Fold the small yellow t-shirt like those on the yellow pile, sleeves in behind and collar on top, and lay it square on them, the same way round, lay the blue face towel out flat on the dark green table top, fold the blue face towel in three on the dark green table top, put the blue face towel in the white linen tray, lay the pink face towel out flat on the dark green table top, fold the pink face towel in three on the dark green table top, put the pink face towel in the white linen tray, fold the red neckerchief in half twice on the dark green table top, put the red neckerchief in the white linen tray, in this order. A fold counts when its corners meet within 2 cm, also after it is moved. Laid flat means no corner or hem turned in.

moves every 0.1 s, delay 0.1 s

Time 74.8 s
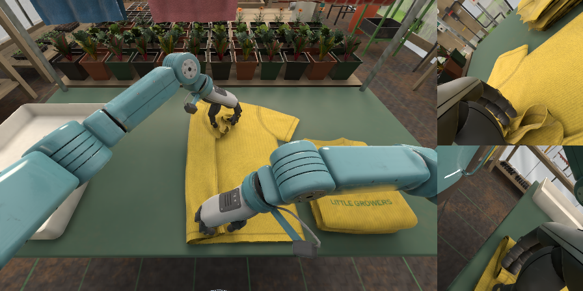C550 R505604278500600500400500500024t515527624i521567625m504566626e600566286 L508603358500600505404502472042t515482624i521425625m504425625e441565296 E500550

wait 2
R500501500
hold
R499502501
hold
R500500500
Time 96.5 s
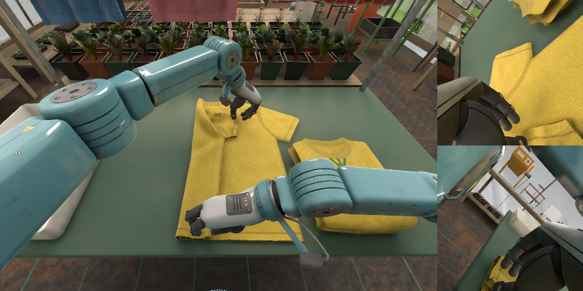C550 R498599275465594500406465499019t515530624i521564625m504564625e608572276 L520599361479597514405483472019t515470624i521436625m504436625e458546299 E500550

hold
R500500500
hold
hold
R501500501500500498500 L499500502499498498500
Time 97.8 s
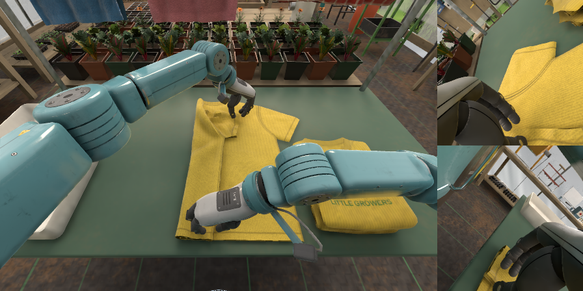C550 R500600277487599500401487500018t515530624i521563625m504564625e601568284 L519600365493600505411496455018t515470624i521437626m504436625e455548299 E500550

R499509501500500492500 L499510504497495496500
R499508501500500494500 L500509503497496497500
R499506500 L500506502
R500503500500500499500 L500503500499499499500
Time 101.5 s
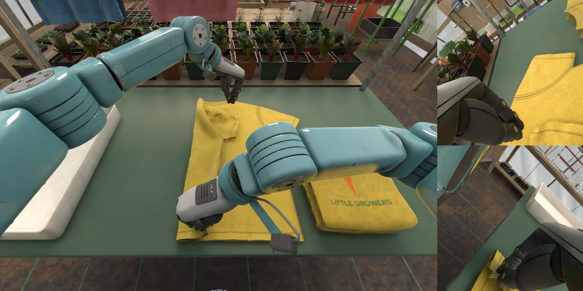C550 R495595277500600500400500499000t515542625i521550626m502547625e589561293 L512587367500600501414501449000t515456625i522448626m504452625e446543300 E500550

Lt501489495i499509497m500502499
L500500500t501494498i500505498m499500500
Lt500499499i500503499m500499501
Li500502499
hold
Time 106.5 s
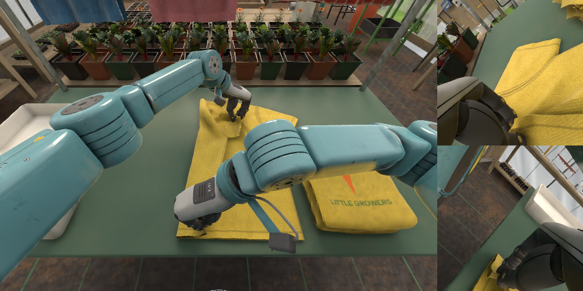C550 R495594277500600500400500499000t515542625i521550626m502547625e588561293 L519605367499600499412499453003t515466625i521446626m504450626e459551298 E500550

Lt500499499i500507498
Lt500490497i500507497m501504498
Lt502477492i499513495m501508496
Lt504465485i498518491m502511494
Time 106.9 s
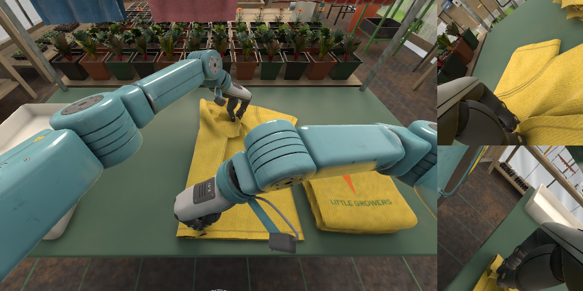C550 R495594277500600500400500499000t515542625i521550626m502547625e588561293 L519605367499600499412499453001t515467625i521451625m504452626e459551298 E500550

Lt504462483i497520489m501512493
hold
hold
Li497521489
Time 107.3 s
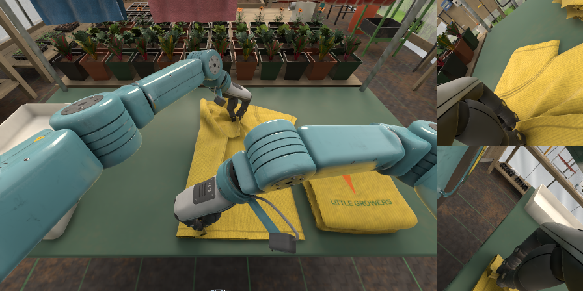C550 R495594277500600500400500499000t515542625i521550626m502547625e588561293 L519605367499600499412499453000t515465625i521451625m505453625e459551298 E500550

hold
L500500501500500499500
L498496501
L496490501
L494484501501500499500e484491504
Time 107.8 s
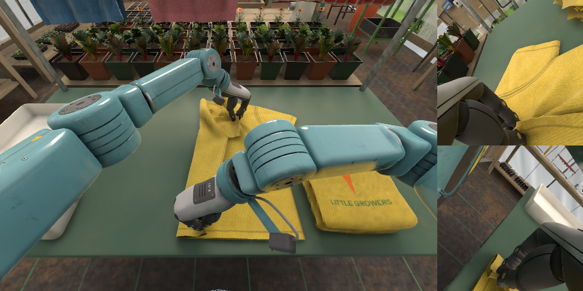C550 R495594277500600500400500499000t515542625i521550626m502547625e588561293 L518604367500600499412499453000t516465625i522451625m506453625e458551298 E500550

L493481500
L492482500
L494485500
L496489500
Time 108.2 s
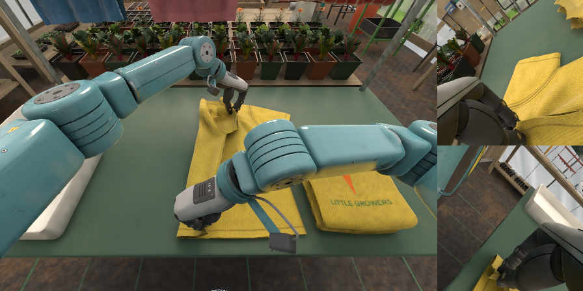C550 R495594277500600500400500499000t515542625i521550626m502547625e588561293 L515596367501600500412501453000t516465625i522451625m506453625e452547300 E500550

L497492500
hold
hold
hold
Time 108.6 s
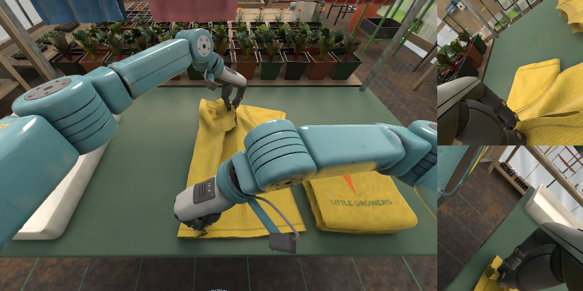C550 R495594277500600500400500499000t515542625i521550626m502547625e588561293 L514594367501600500412501453000t516465625i522451625m506453625e450546300 E500550

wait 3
L502503500
L504507500
L506511499
L508512499
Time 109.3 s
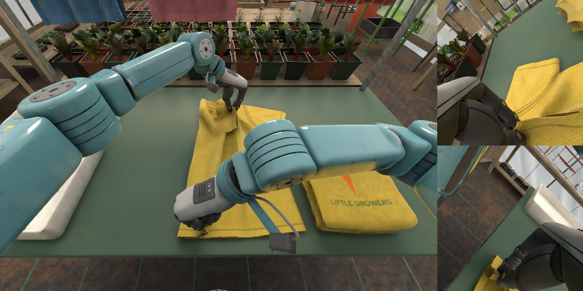C550 R495594277500600500400500499000t515542625i521550626m502547625e588561293 L516596367501600500412501453000t516465625i522451625m506453625e451547300 E500550

L508512499
L507512499
L505509500500499500500
L504506500
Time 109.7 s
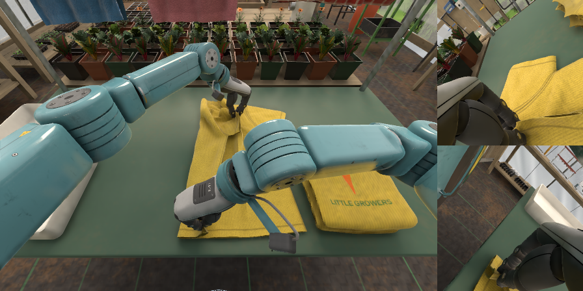C550 R495594277500600500400500499000t515542625i521550626m502547625e588561293 L519601366501600500412500453000t516465625i522451625m506453625e455549299 E500550

L502503500
hold
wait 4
Lt503467485i497518491m499510494
Lt501483493i499503497m499498498
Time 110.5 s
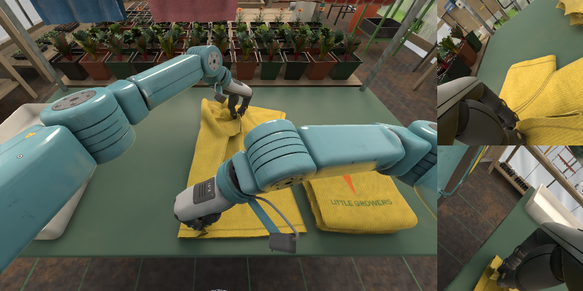C550 R495594277500600500400500499000t515542625i521550626m502547625e588561293 L519602366501600500412500452000t516465625i522451625m506453625e456550299 E500550

L500500499t500502498i499487501m499486500
L500500499500501501500t499509499i499483500m499482500
L499500499t499513500i499483499m499482500
Li500491500m499490500
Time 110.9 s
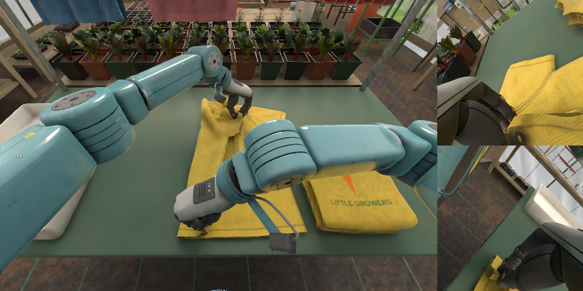C550 R495594277500600500400500499000t515542625i521550626m502547625e588561293 L519602366500600500412500453015t515468624i521437625m504438625e456550299 E500550

Lt500504500i500497500m500497500
Lt500500501i500501501
hold
Li500501500
hold
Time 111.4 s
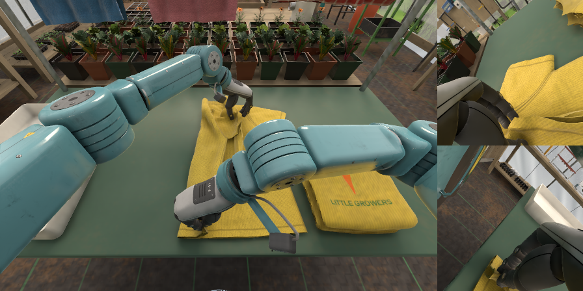C550 R495594277500600500400500499000t515542625i521550626m502547625e588561293 L519602366500600500412500453027t515474625i521432626m504432625e456550299 E500550

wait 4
L500498500500501500500t500503500i500497500m500497501
L500495499500503500500t500504500i500496500
L500493498500505500500m500497500
L501492497500506500500
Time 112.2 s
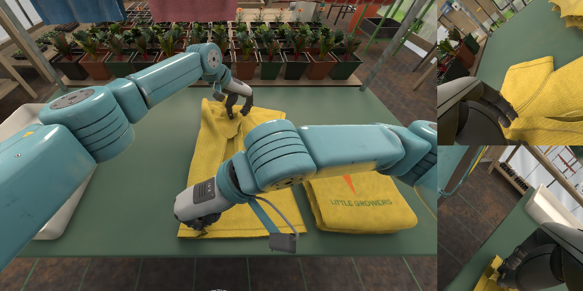C550 R495594277500600500400500499000t515542625i521550626m502547625e588561293 L519601366500600500410500455032t515477625i521430625m504430626e456549299 E500550

L501492495500507500500
L500494493500508499500
L499496492499508499500e496495501
L500498493499507500500e497495500
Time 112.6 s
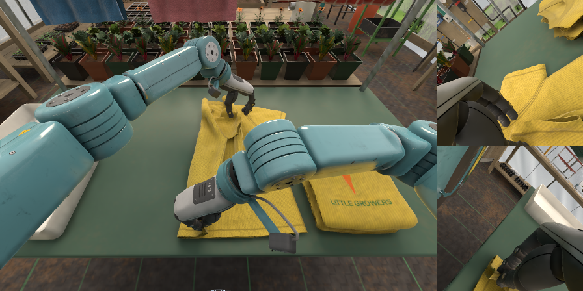C550 R495594277500600500400500499000t515542625i521550626m502547625e588561293 L519598363500600500406500466034t515478625i521429625m504429625e456548299 E500550

L500499495500504501500e497497501
L500500496500503500500
hold
hold
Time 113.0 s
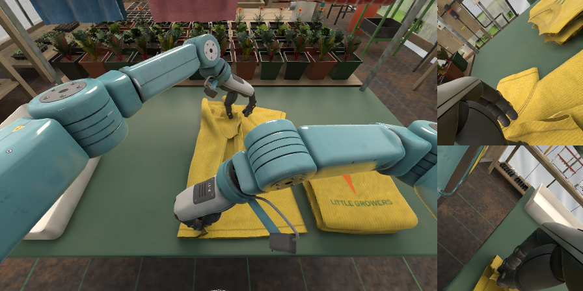C550 R495594277500600500400500499000t515542625i521550626m502547625e588561293 L519597361500600500404500472034t515478625i521429625m504429625e454547299 E500550

hold
L500501500
L501502501500499500500
L501503501500498500500
L501503501500498501500
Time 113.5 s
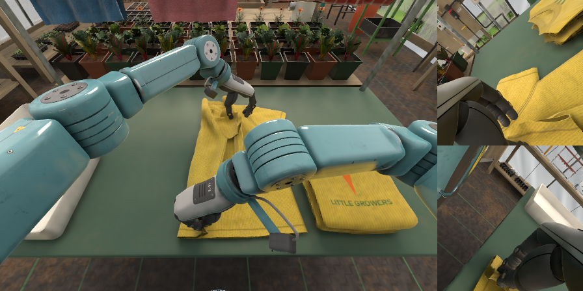C550 R495594277500600500400500499000t515542625i521550626m502547625e588561293 L519598361500600500404500471034t515478625i521429625m504429625e454547299 E500550

L500502501
L501502501501499500500
hold
L500501501500499500500
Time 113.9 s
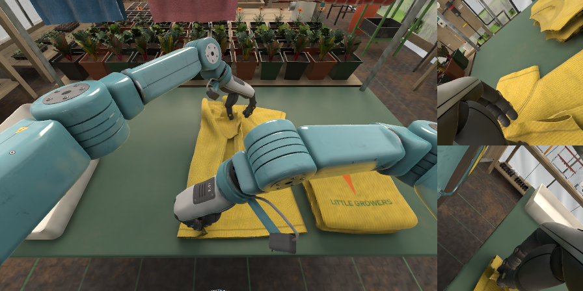C550 R495594277500600500400500499000t515542625i521550626m502547625e588561293 L520599362500600500405500469034t515478625i521429625m504429625e455547299 E500550

hold
L500499500
hold
hold
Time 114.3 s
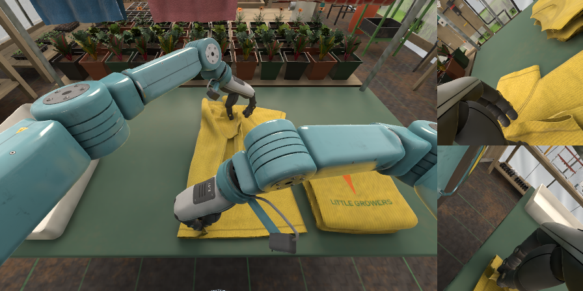C550 R495594277500600500400500499000t515542625i521550626m502547625e588561293 L520599362500600500405500468034t515478625i521429625m504429625e455547299 E500550

L499500500t501495500i500503500m500503500
L498500500t501493500i500505500m500505500
L497500500t500493500i500505500
L497500500t500494500i500505500m500505500
L498499500t500495500i500505500m500505500
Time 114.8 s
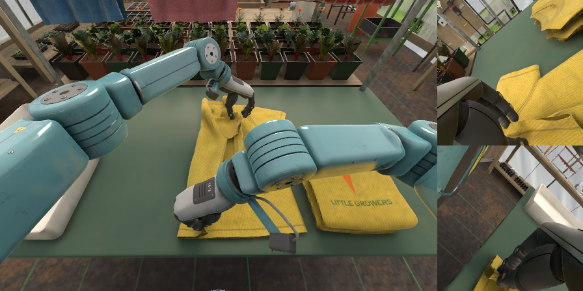C550 R495594277500600500400500499000t515542625i521550626m502547625e588561293 L519599362500600500405500468024t515472625i521433625m504433625e454547299 E500550

L498498500t500495500i500505500m500505500
L498497500t500494500i500506500m500505500
L497497499t500494500i500506500m500505500
L497497499t500494500i500506500m500505500
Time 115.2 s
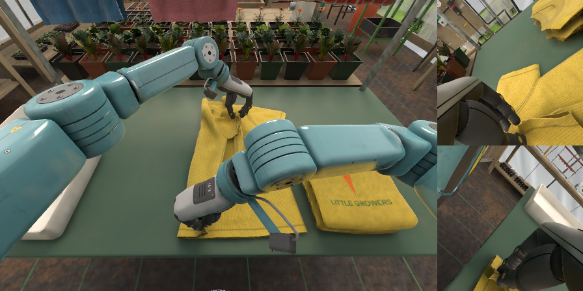C550 R495594277500600500400500499000t515542625i521550626m502547625e588561293 L518598362500600500405500468012t515466625i521439626m504439625e453547300 E500550

L498498500t500494500i500506500m500505500
L499498500t500494500i500506500m500505500
L499498500t500493499i500506499m500505500
Lt500493499i500508498m500505500
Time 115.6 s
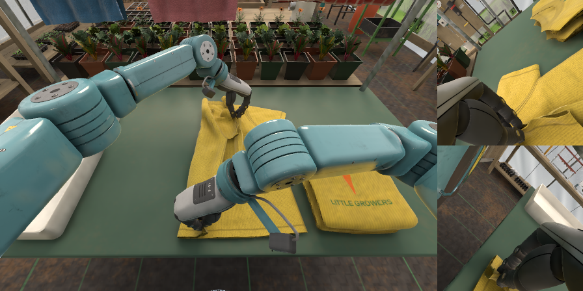C550 R495594277500600500400500499000t515542625i521550626m502547625e588561293 L517597362500600500405500468000t515460625i521445626m504445625e451547300 E500550

Lt500495499i500505499m500505500
Lt500498499i500504499m500505500
Lt501490497i499509497m500502499
Lt502477491i498517493m500505496
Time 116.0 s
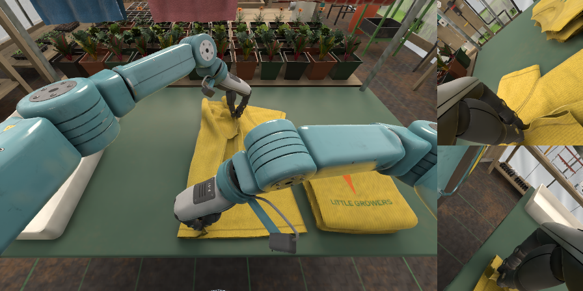C550 R495594277500600500400500499000t515542625i521550626m502547625e588561293 L517597362500600500405500468000t515459626i522446627m504451626e451547300 E500550

Lt504465484i497522489m501508494
Lt505464482i497521489m501509494
Lt506466483i497519490
hold
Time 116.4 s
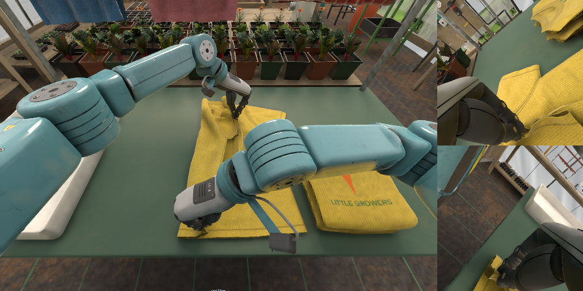C550 R495594277500600500400500499000t515542625i521550626m502547625e588561293 L517597362500600500405500468000t513455624i522452625m505451625e451547300 E500550

hold
L499497500
L497494500
L496490501
L496489501500501499500
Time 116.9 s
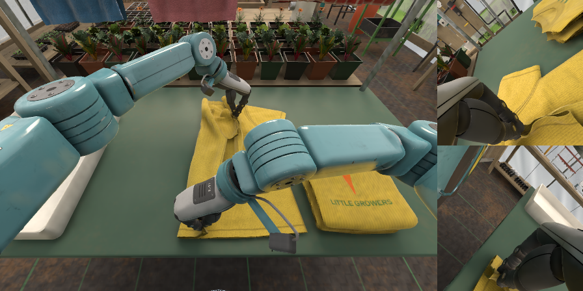C550 R495594277500600500400500499000t515542625i521550626m502547625e588561293 L516595362500600500405500468000t513454624i522452625m504450625e450546300 E500550

L495488500
L495489500
L496491501
L498494501t503496498i499502499m500502500
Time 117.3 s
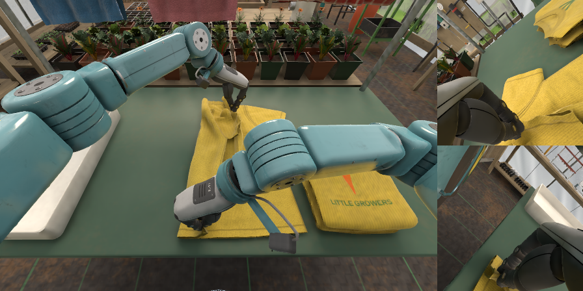C550 R495594277500600500400500499000t515542625i521550626m502547625e588561293 L514591362500600500405501469000t513454624i522452625m504450625e448544300 E500550

hold
Lt502497499m500501500
Lt502495498i500503499
Lt501497498i500502499m500500499
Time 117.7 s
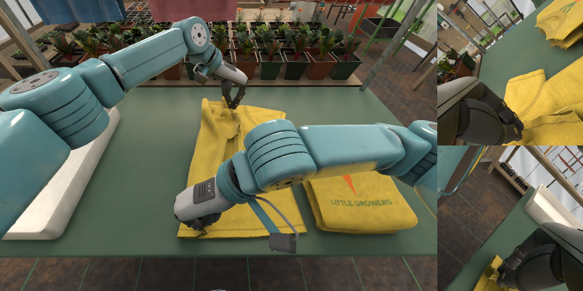C550 R495594277500600500400500499000t515542625i521550626m502547625e588561293 L514589362501600500405501469000t513457625i521450626m504450625e448543300 E500550

Lt501499499i501500500m499499500
Li500501500
Lt501497499i500502499m500501500
Li499502499m500501500
hold
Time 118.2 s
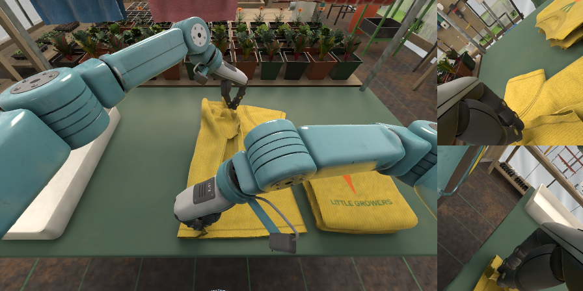C550 R495594277500600500400500499000t515542625i521550626m502547625e588561293 L514589362501600500405501469000t514457624i522449626m503450625e448543300 E500550

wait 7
Li500501500m501501500
Lt501498499
hold
Lm500501499
hold
hold
L499501501i500501499
L497502504t500503500i501495501m500495501
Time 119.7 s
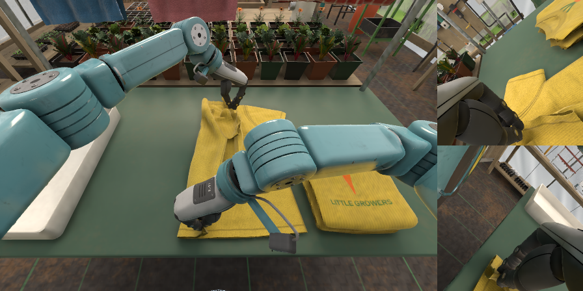C550 R495594277500600500400500499000t515542625i521550626m502547625e588561293 L514589362501600500405501469000t514458624i522449626m504450625e448543300 E500550

L495504506500501500500t500514501i502485502m500484502
L494506507t500521500i501479500m500481500
L494507508500501500500t500519500i499482500m500487499
L495506508500502501500i498490498m500490499
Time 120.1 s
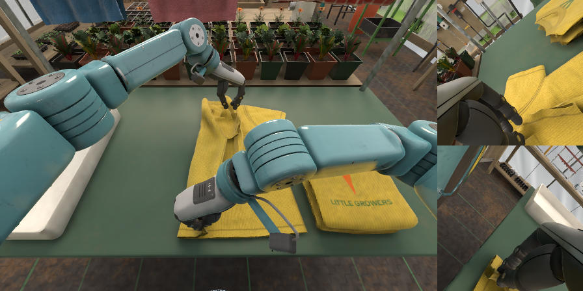C550 R495594277500600500400500499000t515542625i521550626m502547625e588561293 L512591364500600500405500470017t514469624i523437627m504437626e450544300 E500550

L495507507t501504500
L495509506500501500500
L495511504500501500500m500499500
L496510502500502500500t501499500i500501500e525497494
